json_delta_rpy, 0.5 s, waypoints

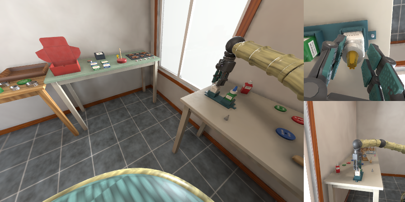R 887 221 971, 0 -1 -100, 56 83 -1, 39. Base. Camera 108 63 1329, 52 57 -64, 74 -68 0

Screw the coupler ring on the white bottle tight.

{"arm": {"position": {"x": 0.4, "y": -0.4, "z": -0.7}, "rotation": {"roll": 0.2, "pitch": 0.5, "yaw": 58.3}}}
